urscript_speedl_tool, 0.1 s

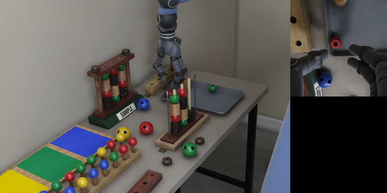R 49 749 1581, 0 100 -1, 76 0 -65, 38, tips 0 -31 177, 15 30 179, -15 30 178. Base. Camera 840, -3 46 89, 100 7 0

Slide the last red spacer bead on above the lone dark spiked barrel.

speedl(in_tool([0.022, -0.020, 0.085, 0.00, 0.00, 0.00]), a=5)
rq_move(191)
set_thumb([0.000, 0.000, 0.000])
set_index([0.000, 0.000, 0.000])
set_middle([0.000, 0.000, 0.000])
set_base([0.000, 0.000, 0.00])
